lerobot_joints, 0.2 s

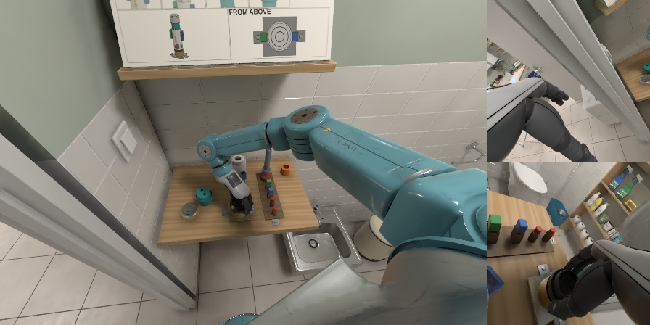R joints 83 19 -109 63 108 -97 -151, 438 -191 57, 1 0 -100, -97 -24 -1, 57, tips 15 10 125, 21 81 126, 4 82 126. L joints 133 72 -60 131 111 -113 63, 284 293 508, 0 0 -100, -100 0 0, 96, tips 15 12 123, 21 -106 124, 4 -106 125. Torso joints 346. Base. Head -28 45. Camera 126 -39 604, 62 -33 -71, -47 -88 0
{"right_j1.pos": 83.0, "right_j2.pos": 18.8, "right_j3.pos": -108.5, "right_j4.pos": 62.9, "right_j5.pos": 107.7, "right_j6.pos": -96.6, "right_j7.pos": -150.9, "right_grip.pos": 59, "right_thumb_x.pos": 15.1, "right_thumb_y.pos": 9.7, "right_thumb_z.pos": 124.5, "right_index_x.pos": 20.9, "right_index_y.pos": 81.3, "right_index_z.pos": 125.8, "right_middle_x.pos": 3.9, "right_middle_y.pos": 82.2, "right_middle_z.pos": 125.7, "left_j1.pos": 132.5, "left_j2.pos": 72.3, "left_j3.pos": -59.6, "left_j4.pos": 130.8, "left_j5.pos": 111.0, "left_j6.pos": -112.6, "left_j7.pos": 62.7, "left_grip.pos": 100, "left_thumb_x.pos": 15.2, "left_thumb_y.pos": 12.0, "left_thumb_z.pos": 123.1, "left_index_x.pos": 21.2, "left_index_y.pos": -105.7, "left_index_z.pos": 124.2, "left_middle_x.pos": 4.1, "left_middle_y.pos": -106.2, "left_middle_z.pos": 125.3, "t1.pos": 346.2, "forward.pos": 0.0, "left.pos": 0.0, "turn_left.pos": 0.0, "pan.pos": -28.3, "tilt.pos": 45.2}

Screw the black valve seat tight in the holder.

{"right_j1.pos": 82.6, "right_j2.pos": 19.1, "right_j3.pos": -107.8, "right_j4.pos": 62.3, "right_j5.pos": 108.7, "right_j6.pos": -96.3, "right_j7.pos": -148.8, "right_grip.pos": 43, "right_thumb_x.pos": 15.1, "right_thumb_y.pos": 14.5, "right_thumb_z.pos": 124.0, "right_index_x.pos": 20.9, "right_index_y.pos": 78.7, "right_index_z.pos": 124.8, "right_middle_x.pos": 3.9, "right_middle_y.pos": 79.9, "right_middle_z.pos": 125.6, "left_j1.pos": 132.5, "left_j2.pos": 72.3, "left_j3.pos": -59.6, "left_j4.pos": 130.8, "left_j5.pos": 111.0, "left_j6.pos": -112.6, "left_j7.pos": 62.7, "left_grip.pos": 100, "left_thumb_x.pos": 15.2, "left_thumb_y.pos": 12.0, "left_thumb_z.pos": 123.1, "left_index_x.pos": 21.2, "left_index_y.pos": -105.7, "left_index_z.pos": 124.2, "left_middle_x.pos": 4.1, "left_middle_y.pos": -106.2, "left_middle_z.pos": 125.3, "t1.pos": 346.2, "forward.pos": -0.2, "left.pos": 0.1, "turn_left.pos": 0.0, "pan.pos": -28.2, "tilt.pos": 45.1}
